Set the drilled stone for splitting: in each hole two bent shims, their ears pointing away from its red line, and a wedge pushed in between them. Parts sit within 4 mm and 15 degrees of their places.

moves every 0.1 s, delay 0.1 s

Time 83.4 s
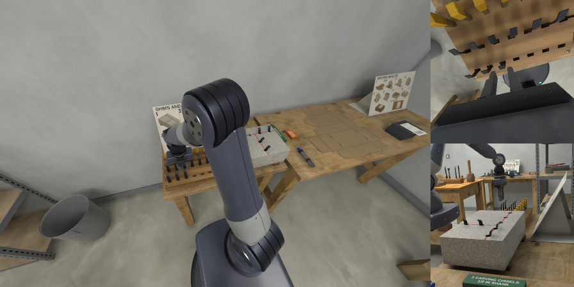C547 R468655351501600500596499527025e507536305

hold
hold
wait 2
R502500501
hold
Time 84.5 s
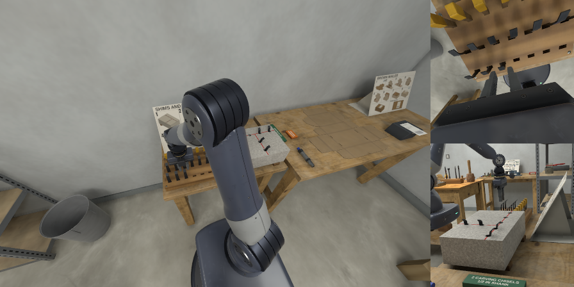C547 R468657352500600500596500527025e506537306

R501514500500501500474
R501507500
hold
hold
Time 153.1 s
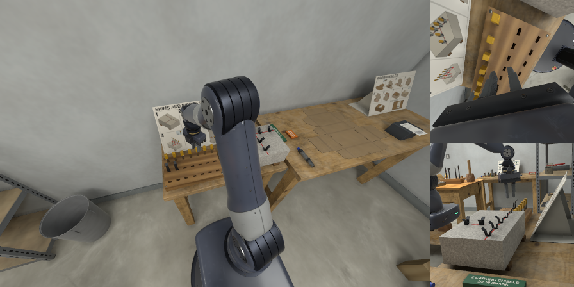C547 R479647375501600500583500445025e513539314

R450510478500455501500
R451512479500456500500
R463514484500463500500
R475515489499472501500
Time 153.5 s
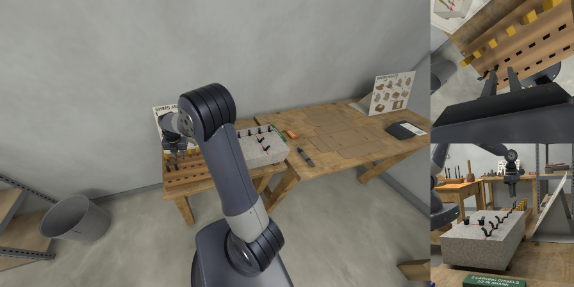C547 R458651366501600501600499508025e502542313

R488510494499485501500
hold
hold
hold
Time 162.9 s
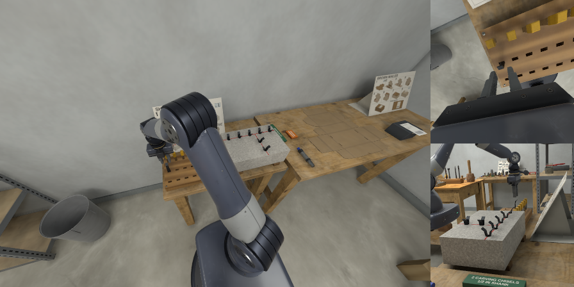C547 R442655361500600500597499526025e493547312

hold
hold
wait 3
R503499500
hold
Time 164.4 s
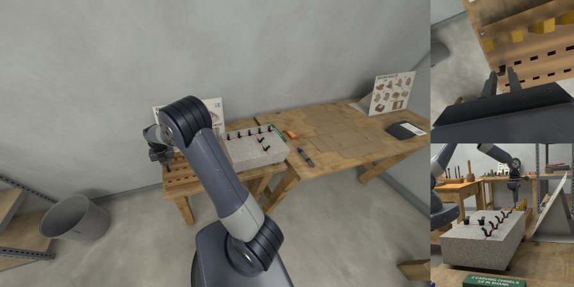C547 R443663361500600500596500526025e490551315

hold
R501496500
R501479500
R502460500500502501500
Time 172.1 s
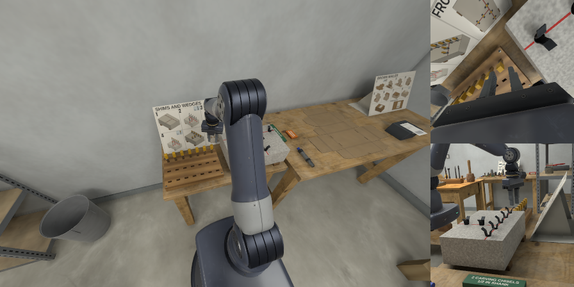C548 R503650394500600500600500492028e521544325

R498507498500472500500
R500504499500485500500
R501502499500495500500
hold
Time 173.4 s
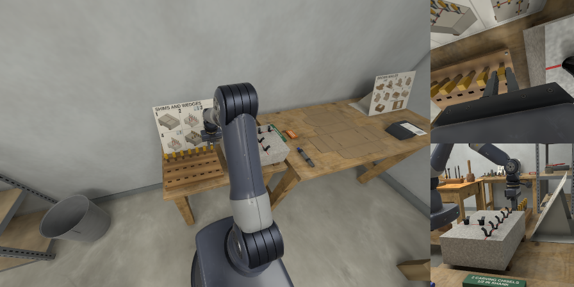C548 R502662393500600500596500527015e518549330

R500496499
R500479499
R501459500
R507447501
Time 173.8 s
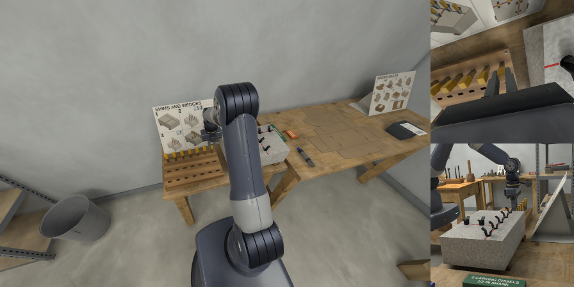C548 R502659393500600500596500527015e519547328

R514444503
R524447506
R533453509
R543461512
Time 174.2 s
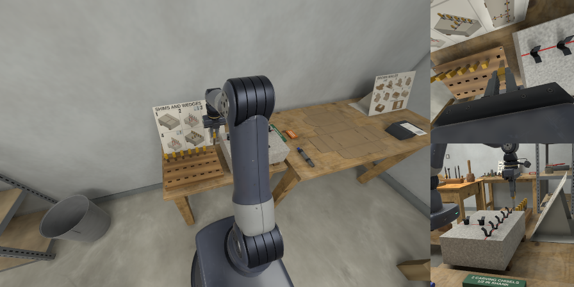C547 R507636395500600500596500527015e524540320

R549470513
R553481515500499500500
R555490516
R557496516
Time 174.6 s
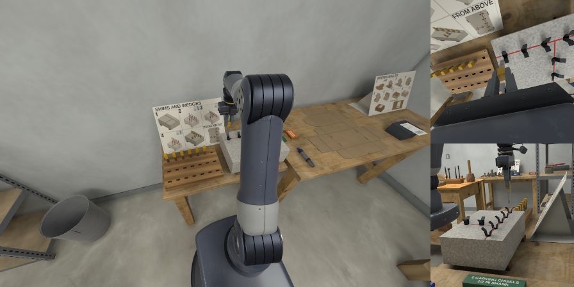C547 R527623401500600500596500528015e532539320

R558499516
R557500516
R557500516
R557500515
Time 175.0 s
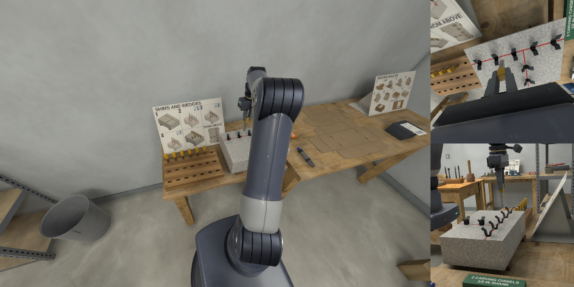C548 R552622408500600500596500528015e542544326

R557500516
R556501516
R554502515
R546502512
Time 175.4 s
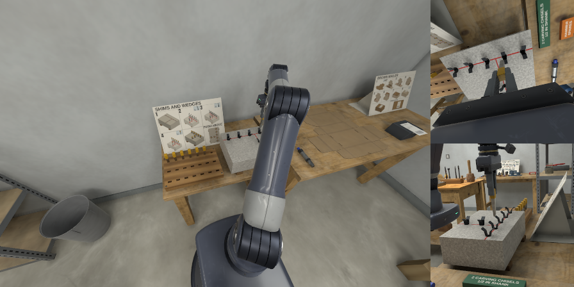C548 R577622415500600499596501528015e553554335

R534503509
R517502504
R505501501
hold
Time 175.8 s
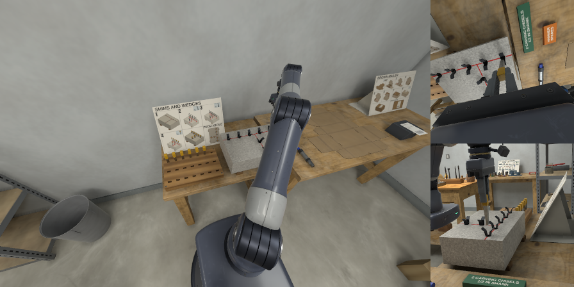C548 R592624419500600499596501528015e561564341

hold
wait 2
R499498498
hold
hold
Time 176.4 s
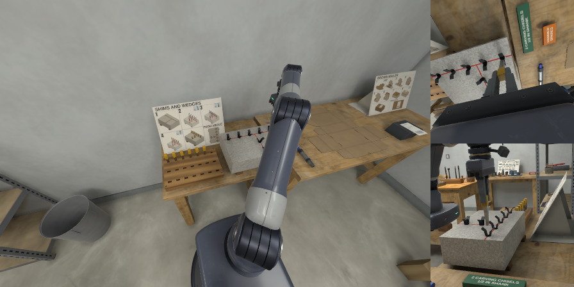C548 R592624419500600500596500528015e561564341

hold
R500511499501501500500
R500523498501502500500
R500530498
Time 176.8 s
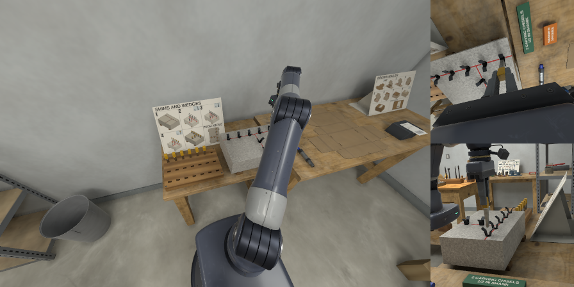C548 R592628419500600500596500527015e561563340

R500529499
R500526499
R499522498
R499518498
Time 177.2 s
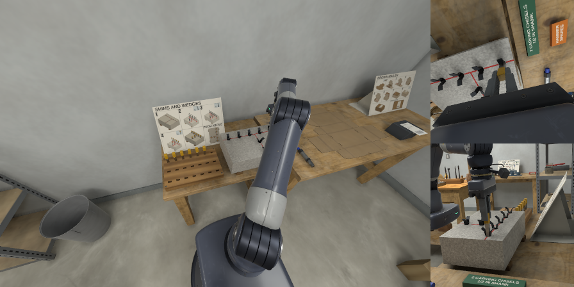C548 R592640419500600500597500526015e562565341

R500513499
R500506499
hold
hold
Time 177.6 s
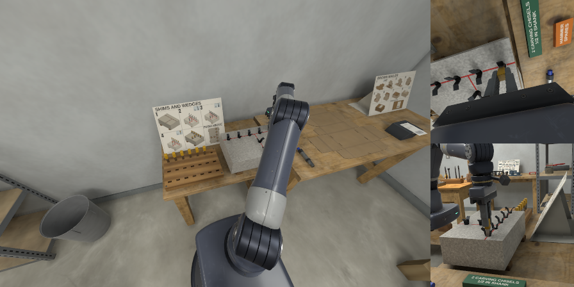C548 R592644419500600500597500526015e562566342

R500501499
R500498499
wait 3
R500497498501500500500
R501497498
hold
hold
R501497499501500500513
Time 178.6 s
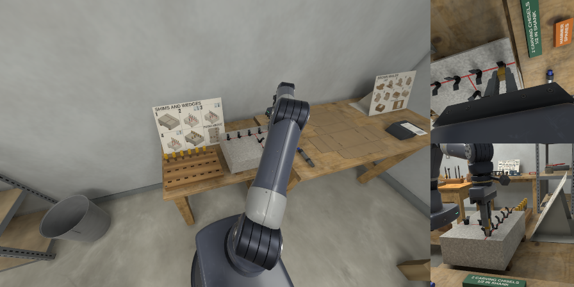C548 R592644419500600500597500526015e562566342

hold
R500498499
hold
R499491499500500500500
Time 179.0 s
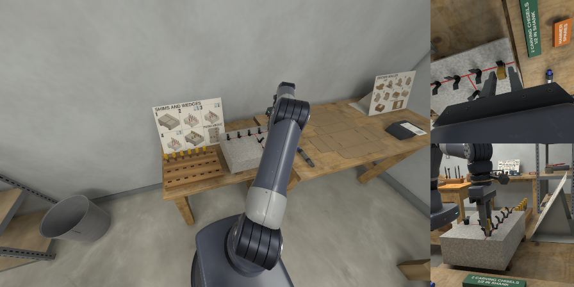C548 R592644419500600501597500526028e562565342

R500476498499500500500
R487473495
R464484489
R447494484
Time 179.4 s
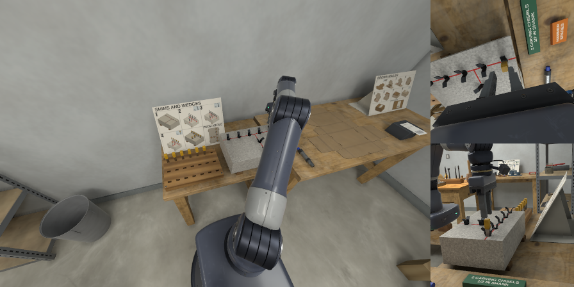C548 R588636418500600500597500526028e560563340

R443499482
R443501483
R444501483
R444502483
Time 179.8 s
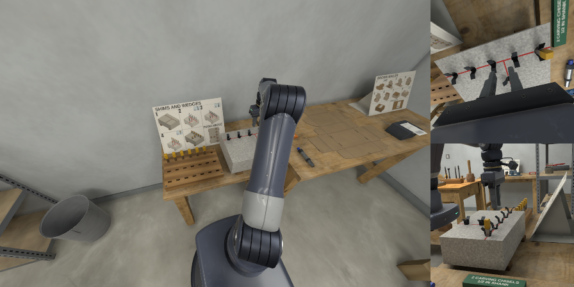C548 R564636411500600500597499526028e548550333

R443503483
R445504483
R444505483
R444506483
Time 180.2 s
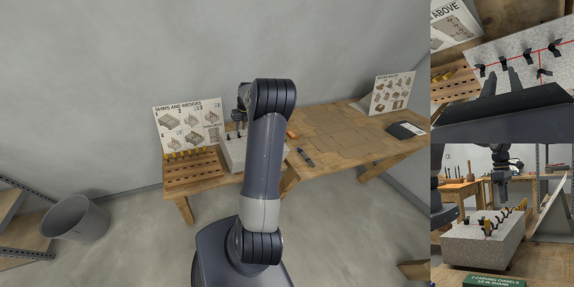C548 R539637404501600500597499526028e537544327

R445507484
R445509484
R446511484
R447514484
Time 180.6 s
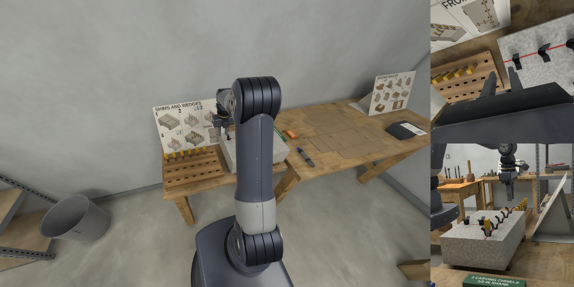C548 R515641397501600500596499526028e527542323

R446518484
R456521486
R470522490
R484517495
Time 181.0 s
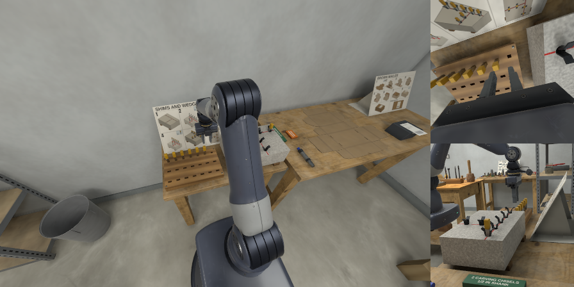C548 R494650391501600500596499526028e517544323

R495509498
R500502499
hold
hold
hold
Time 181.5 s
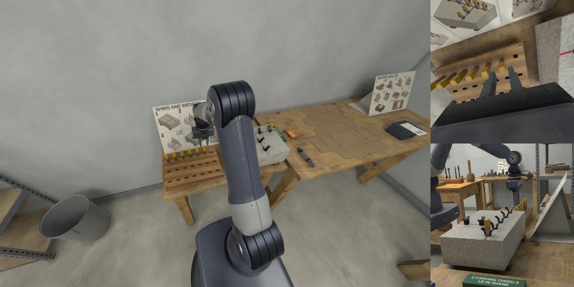C548 R491653390500600500596500526028e515545325

hold
R502500500
hold
R501500500
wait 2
R500510499
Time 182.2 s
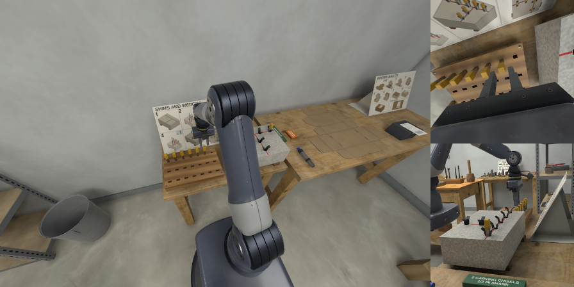C548 R491653391500600500596500526028e515546325

R500520499
R500521499499499500500
R500514500500499500472
R501507500
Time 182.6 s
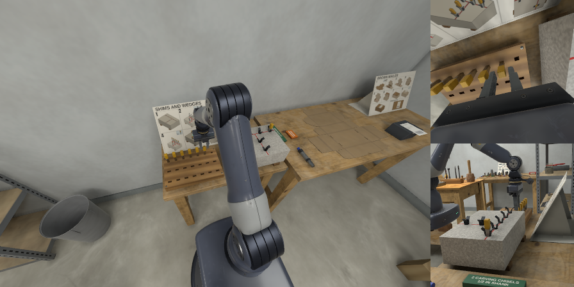C548 R491660390500600500596500527028e514548328

hold
R501499499
R501496499
R500479499
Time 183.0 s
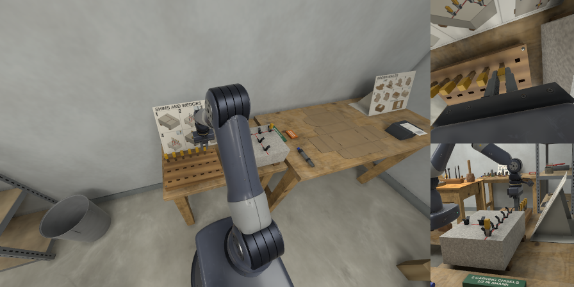C548 R491662391500600500596500527015e513549329

R502459500
R509446502
R519444504
R531449508
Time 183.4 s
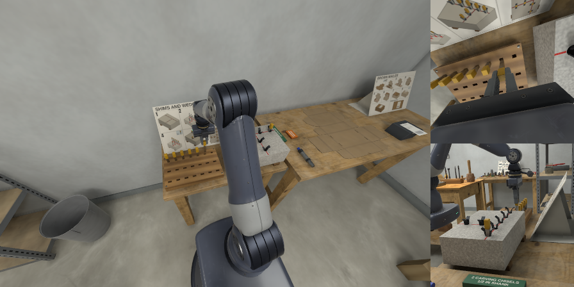C548 R492647391500600500596500527015e516544323

R542457511
R550467513
R554474515500500500500
R556483516
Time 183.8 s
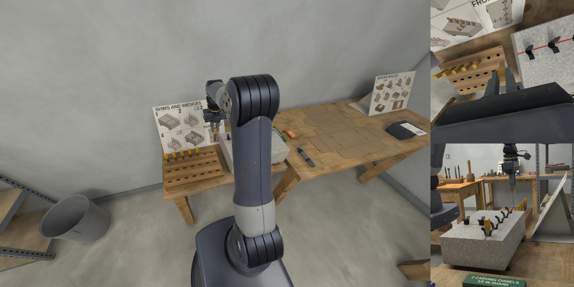C548 R509628396500600500596500527015e525539318

R559489516
R560494516
R560497517
R559499517
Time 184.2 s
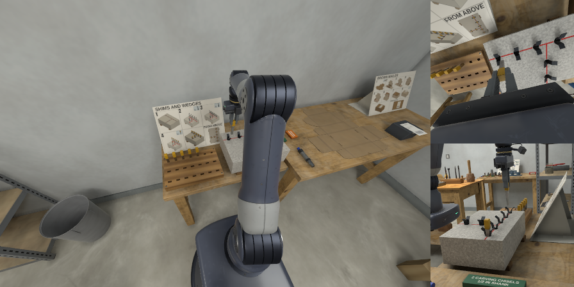C548 R534623403500600500596500527015e535540322

R559500516
R559500516
R557500516
R548500513
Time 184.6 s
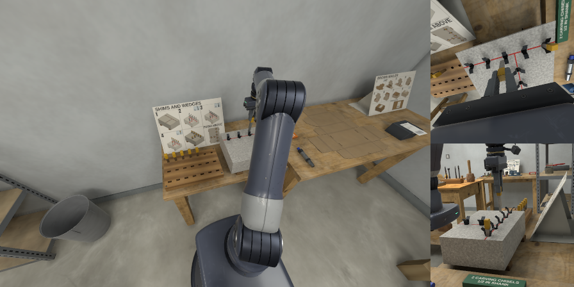C548 R560623411500600500596501527015e545547329

R535500509
R519500504
R506500501
R500499499
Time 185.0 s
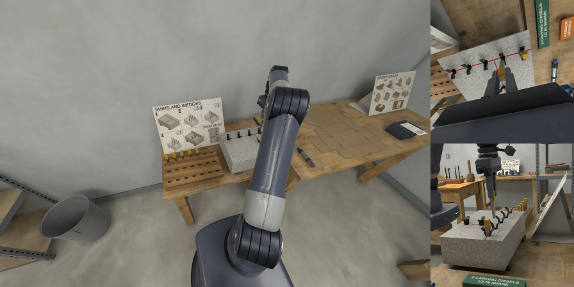C548 R576624415500600500596500527015e552553334

hold
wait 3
R499499498
R498499498
hold
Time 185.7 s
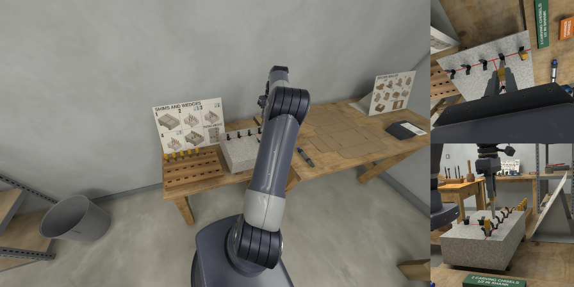C548 R576624415500600500596500527015e553553334

hold
hold
R500511499501500500500
R500523499
R500530499501500500500
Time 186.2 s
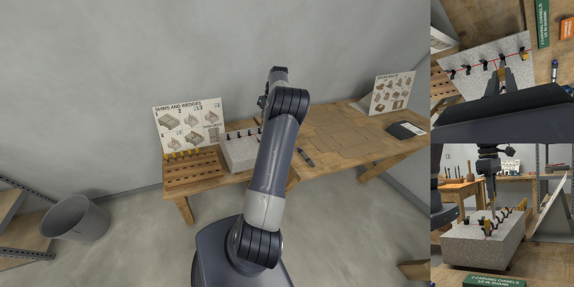C548 R576626415500600500596500527015e552553334

R500530499
R500527499
R501523499
R500517499
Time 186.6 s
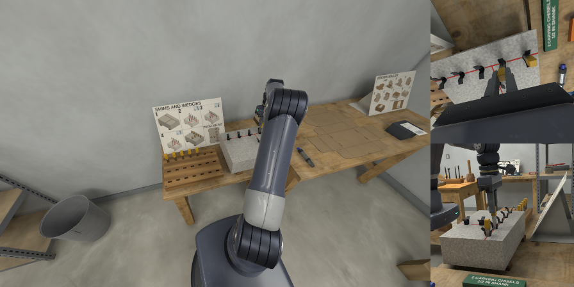C548 R576639415500600501596500527015e553555336

R500512499
R500507499
hold
hold
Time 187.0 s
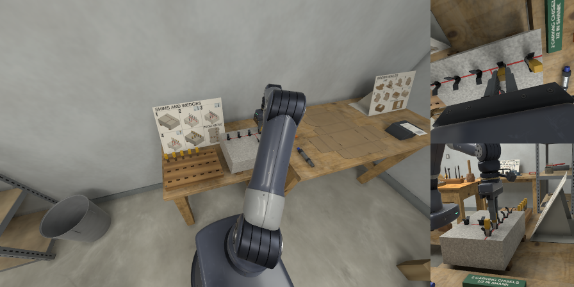C548 R576644415500600501596500527015e553557338

R500501498
R500498498
hold
hold
R500498498500500500513
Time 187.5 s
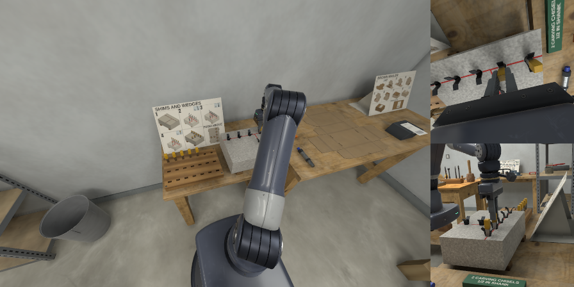C548 R576644415500600501596500527015e553557337

hold
R500498499
hold
R500491499
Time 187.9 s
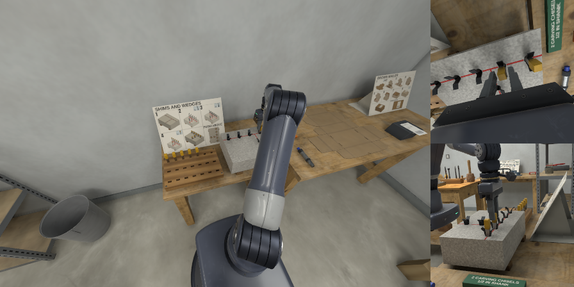C548 R576644415500600501596500527028e553557338

R500476499
R486472495500500500500
R461484487
R444495483499500500500
